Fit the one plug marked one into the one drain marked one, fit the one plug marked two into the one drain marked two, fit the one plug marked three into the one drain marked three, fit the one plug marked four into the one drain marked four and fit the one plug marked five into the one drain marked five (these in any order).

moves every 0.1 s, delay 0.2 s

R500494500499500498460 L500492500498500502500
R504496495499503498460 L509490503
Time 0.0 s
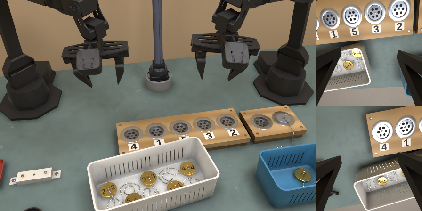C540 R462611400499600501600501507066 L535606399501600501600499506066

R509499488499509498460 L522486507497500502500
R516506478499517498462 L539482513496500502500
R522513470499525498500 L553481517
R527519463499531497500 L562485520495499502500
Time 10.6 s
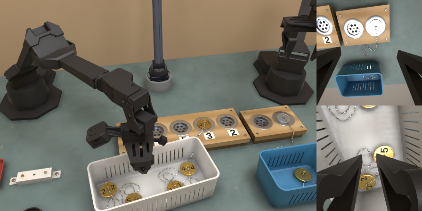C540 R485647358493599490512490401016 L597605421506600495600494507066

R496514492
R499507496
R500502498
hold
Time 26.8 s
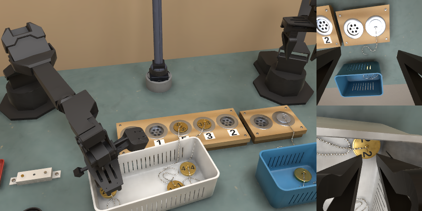C540 R464654359491598519452479585017 L598605421506600495600494507066

hold
hold
R502503502
R504508505500500499500
R504513505
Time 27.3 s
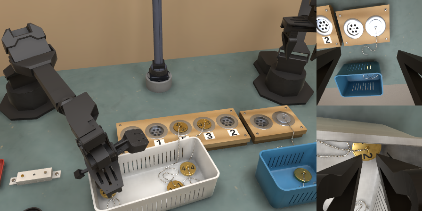C540 R464655359491598520452478585017 L598605421506600495600494507066

R505513505
R504510503
R503506501
hold
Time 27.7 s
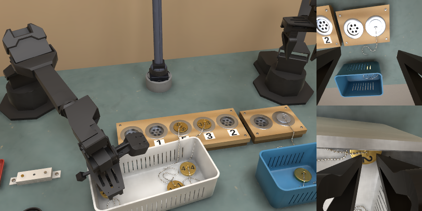C540 R464660360491598520452478585017 L598605421506600495600494507066

hold
hold
R502497500500500499484
hold
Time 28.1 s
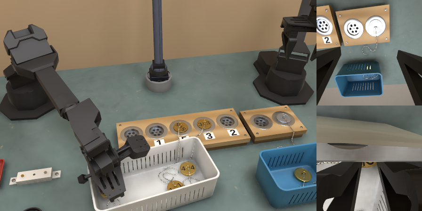C540 R465662360491598520452478585017 L598605421506600495600494507066

hold
hold
hold
hold
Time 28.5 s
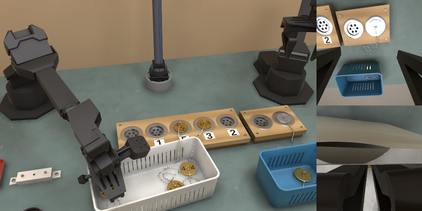C540 R465662360491597520452478585002 L598605421506600495600494507066

R507486495498501498500
R515478489496502496500
R529470481492504492500
R543464477488506488500
R557454483484508484500
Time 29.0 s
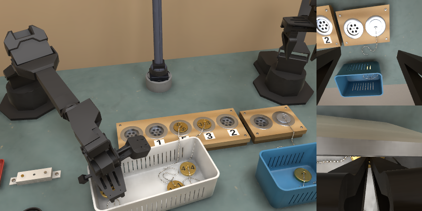C540 R466660359492598519453479586002 L598605421506600495600494507066

R566446495483511481500
R568445513484512480500
R566449530487511481500
R562446539488511482500
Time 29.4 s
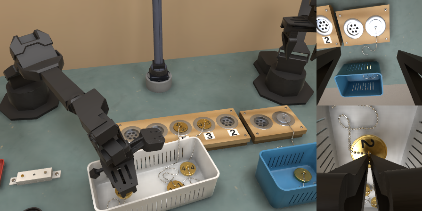C540 R479651353504600507460495591001 L598605421506600495600494507066

R561445540489511482500
R563451538491511482500
R565455535492511482500
R567459534493512481500
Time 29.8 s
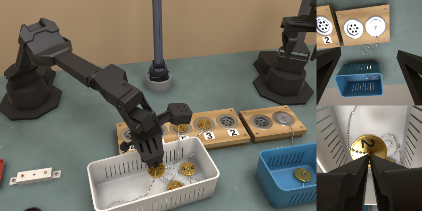C540 R501642365522597493476512596001 L598605421506600495600494507066

R568463536494512480500
R567476541496512481500
R564485546497512482500
R558495551500512484500
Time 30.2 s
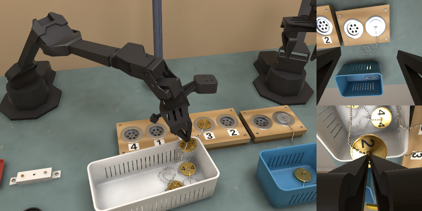C540 R521634376536592484493519598001 L598605421506600495600494507066

R551504555502513486500
R544509559504513489500
R538511560506512491500
R533510556506510492500
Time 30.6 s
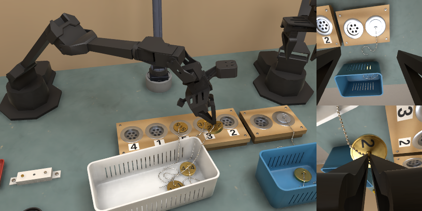C540 R539637393546586480511517598001 L598605421506600495600494507066

R529504548505507492500
R523500535503505493500
R517499523
R510500513500502496500
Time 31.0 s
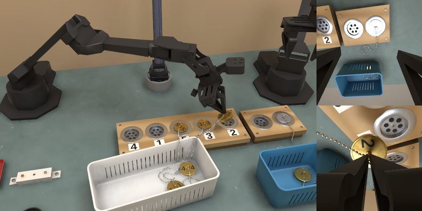C540 R548644410548586481523509597001 L598605421506600495600494507066

R506500506500502498500
R504497503
R503495501
R503489501499500497500
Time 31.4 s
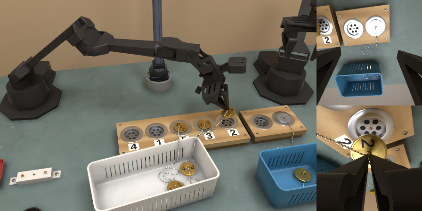C540 R551647416549585481525507596001 L598605421506600495600494507066

hold
hold
hold
R501482504499499495500
R499479506498499493500
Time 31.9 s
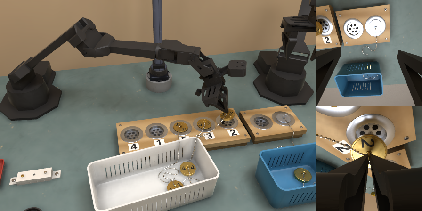C540 R551650416548586481526507596001 L598605421506600495600494507066

R499476506
R501473505
R502485504499500495500
R503496502
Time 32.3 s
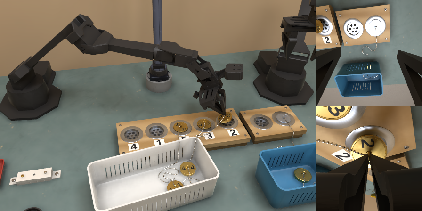C540 R549653417549585481526507596001 L598605421506600495600494507066

R505497501
R507497500
R506497500
R506499500500499499500
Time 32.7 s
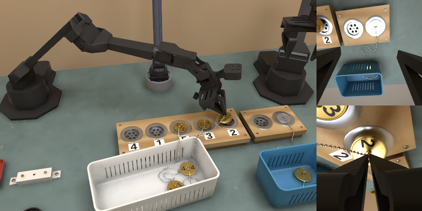C540 R550653418551584480526507596002 L598605421506600495600494507066

R504499500
R504498500
R504492500
R504487500
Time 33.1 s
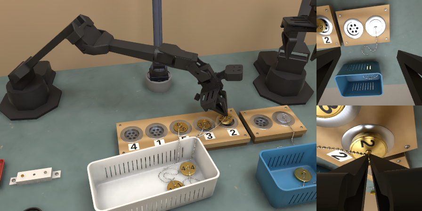C540 R551654417552583480525507596002 L598605421506600495600494507066

R506485499
R508484498
R509484497
hold
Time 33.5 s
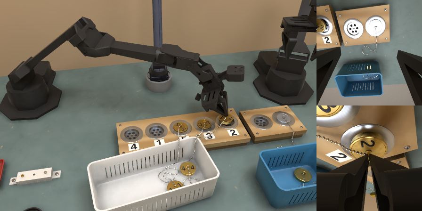C540 R552654417550585481525507597001 L598605421506600495600494507066

hold
hold
R504486498
hold
R504485498
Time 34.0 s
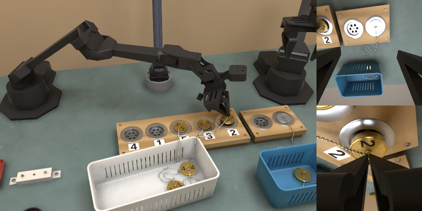C540 R553654417550585481525507597001 L598605421506600495600494507066

R503479497500500496500
R503475497500499495500
R502483496
R502492496500500497500
R502493497
R503493498
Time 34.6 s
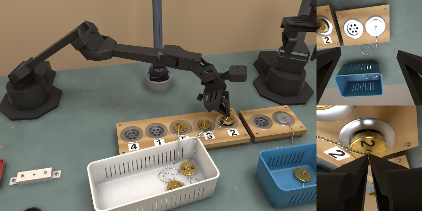C540 R553656417550585482524506597001 L598605421506600495600494507066

R503496498
R503498498
R502500498
R502502497
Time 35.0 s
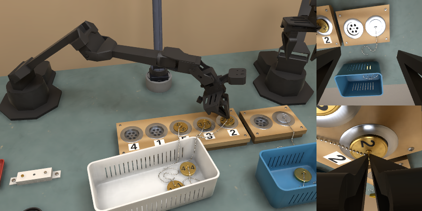C540 R553657417550584482524506597001 L598605421506600495600494507066

hold
hold
R502498497499500499515
R502496498
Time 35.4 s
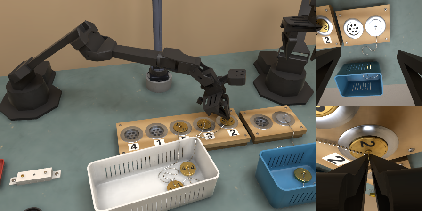C540 R553657417551584482525506597001 L598605421506600495600494507066

hold
R501495492
hold
hold
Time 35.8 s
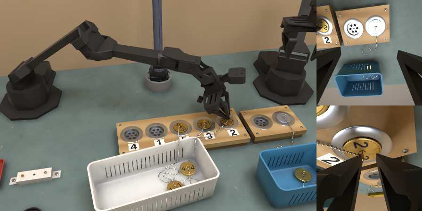C540 R554657419551584482524506597016 L598605421506600495600494507066

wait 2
R499476495499501498500 L490500493499504500460
R495458498500500498500 L479503485500509500460
R484443499500500500500 L464508477500516500460
R472428498501500502500 L453511472500521501464
R457425497501501505500 L445514469501524501500
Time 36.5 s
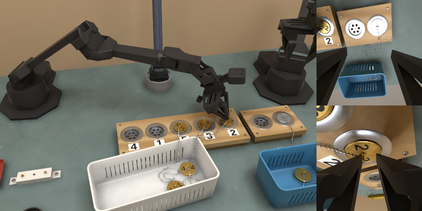C540 R551656419548586483523506597017 L593607418507600496600493499043

R443434495502501508500 L439516466501526501500
R433446493503501510500 L437517465501528501500
R428454493503501511500 L436517464501528501500
R426460493503502511500 L436518465501529501500
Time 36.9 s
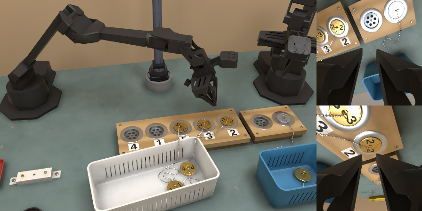C540 R539642418540590485523506597017 L578612409506600497597493475016

R426464494503502510500 L435518465502528501500
R427468496503502509500 L436518466502528501500
R427472496503501508500 L436519466503528501500
R426475495503501508500 L438520467503528502500
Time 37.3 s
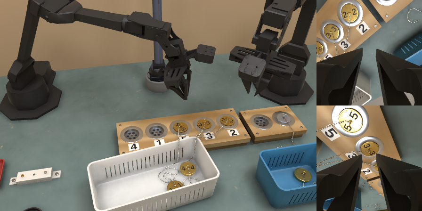C540 R512634416524596488524506597017 L556620397506600499581494442016

R425477495502501507500 L439521468503528502500
R424478495502501506500 L440523468503528503500
R423480495502501506500 L442526468504528503500
R424481495502501505500 L446532470504528503500
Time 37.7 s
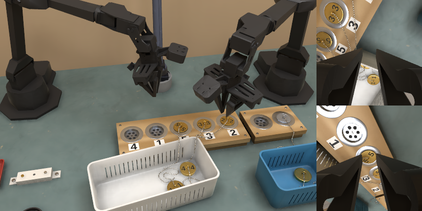C540 R492631415514599491524505597017 L539628388506600501562497421016

R424483495502501505500 L453538472504526503500
R424484495501501505500 L464541476504522504500
R425485495501501505500 L476540481503517504500
R425486496500501505500 L487535488502511503500
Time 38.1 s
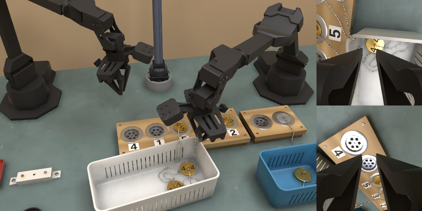C540 R468628413505600494524505597017 L523641378505600506534504406016

R424487495500501504500 L495529493502507502500
R424488496500501504500 L498519495
R426489496500501503500 L499510497
R432490497500501503500
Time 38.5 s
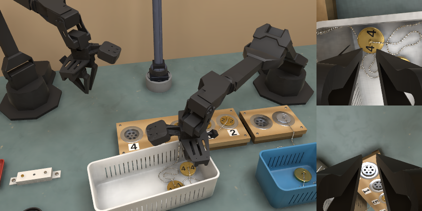C540 R441625411498600495524505597017 L519655375505599509521508402016

R441491497
R453493498499501502500
R464494499
R476495500499501501500
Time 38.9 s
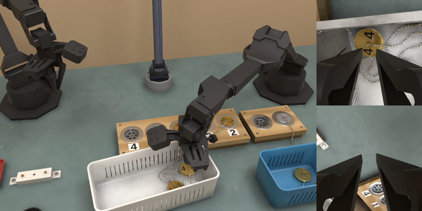C540 R422623410495600496524505597017 L519657375505599510521508403016

R484496501
hold
R495497501
hold
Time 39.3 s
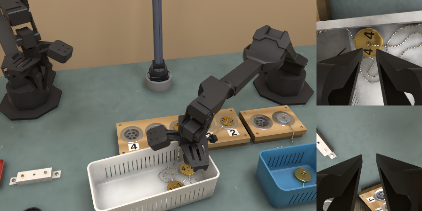C540 R416622410494600496525505597017 L519657375505599510521508403016

hold
L495494500498500502500
L492493502
L492496503
L492501504498500502500
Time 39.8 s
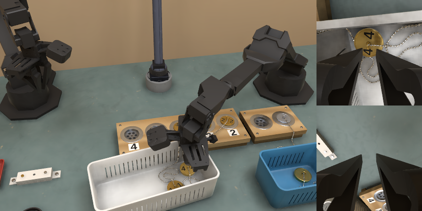C540 R415622410494600496525505597017 L518657375505599509521508403016

L495509503499500501500
L497513502500500500500
L499510501
hold
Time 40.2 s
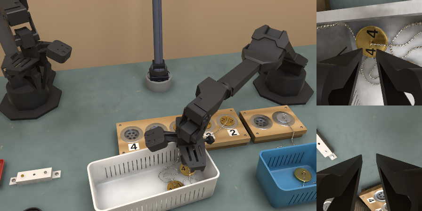C540 R415622410494600496525505597017 L517660376505599509521508403016

hold
L498496499499500501484
hold
hold
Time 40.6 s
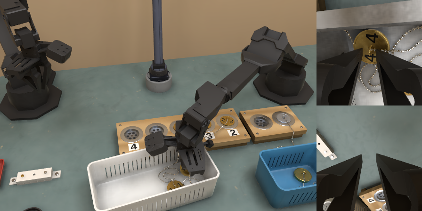C540 R415622410494600496525505597017 L517663376505599510521509403011

hold
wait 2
L496476496497500502500
L495457493494499504500
L494438490491498506500
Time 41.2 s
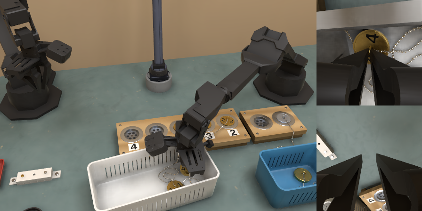C540 R415622410494600496525505597017 L517663376506599510521509403002

L492424489487497509500
L485409492483496512500
L475406499480495515500
L461419515482495515500
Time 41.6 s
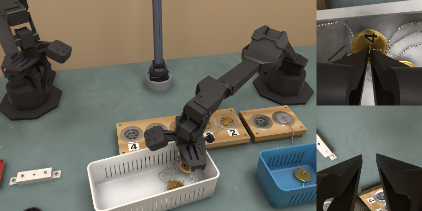C540 R415622410494600496525505597017 L517655375504600506522505403001

L448438530484495515500
L441467543489496511500
L440491550494497508500
L443506551496497507500
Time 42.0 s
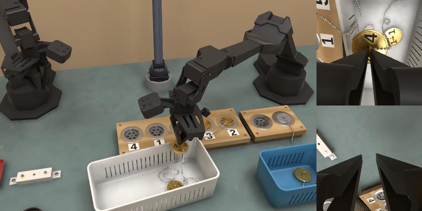C540 R415622410494600496525505597017 L509637376494599491530493405001

L446516546497497508500
L452521539497498508500
L459521532498499508500
L469519525498500507500
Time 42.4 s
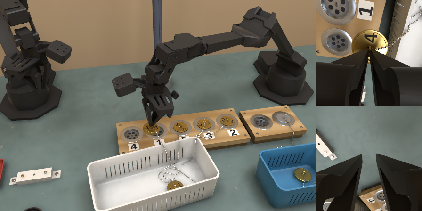C540 R415622410494600496525505597017 L488640394486598485536491407001

L479515517
L487509510
L492503505
L495499503
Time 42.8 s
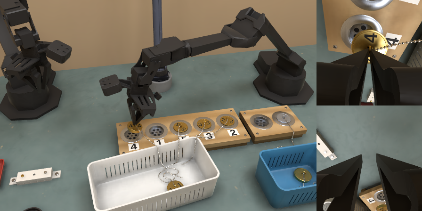C540 R415622410494600496525505597017 L480647402481597484536492407001

hold
hold
L497493501499500502500
hold
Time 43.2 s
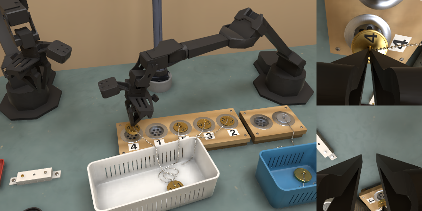C540 R415622410494600496525505597017 L478650404481597484536492407001

hold
hold
L498487502499500503500
L499483503498500504500
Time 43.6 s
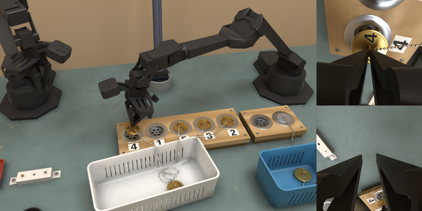C540 R415622410494600496525505597017 L478650404481597484536492407001

L498483503
L497482503
L496487502498500504500
L496497502499500503500
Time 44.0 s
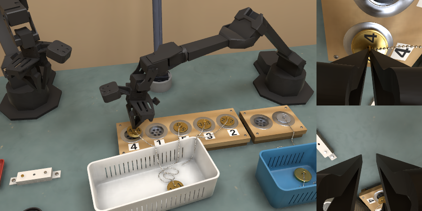C540 R415622410494600496525505597017 L479653404482597484537492407001

L494499501
L493498500499500503500
L493499500
L493498500499500502500
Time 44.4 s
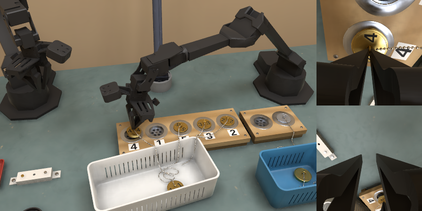C540 R415622410494600496525505597017 L479654404480597484537492407001

L494493500499501501500
L495488500
L495486500
L493486499
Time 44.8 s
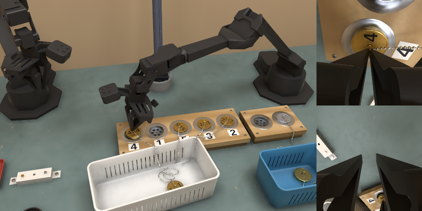C540 R415622410494600496525505597017 L478654404480597484537492407001

L492487499
hold
L494489500
hold
